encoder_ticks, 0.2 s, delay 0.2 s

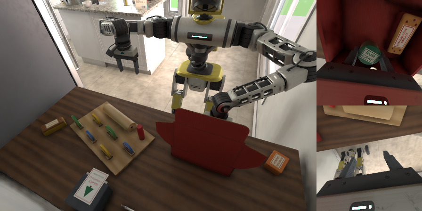R joints 92 78 -72 129 -76 105 -127, 310 -299 1054, 0 0 -100, 0 -100 0, 80. L joints 96 38 -115 103 90 -68 60, 431 162 870, 0 0 -100, -6 -100 0, 58. Torso joints 418. Base. Camera 914 131 1519, -64 -30 -71, -37 93 -6
3098,2937,1232,3519,1183,3246,603,80,3140,2480,734,3215,3073,1275,2734,58,418,0,0,2048

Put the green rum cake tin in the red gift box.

3102,2936,1235,3517,1188,3251,604,80,3094,2462,711,3185,3036,1323,2739,56,415,0,0,2048
